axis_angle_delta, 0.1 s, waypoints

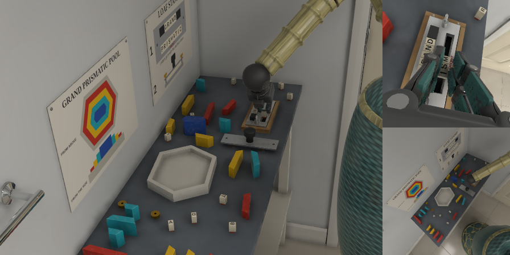R 648 -255 917, 27 -58 -77, -91 -41 0, 17. Base. Camera -259 1017 1791, 60 -60 -52, -73 -68 -5

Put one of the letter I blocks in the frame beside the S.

position: 0.0 0.0 -0.5; rotation: 0.75 0.57 0.34 0.1; gripper: 1.3
base: 0.0 0.0 0.0
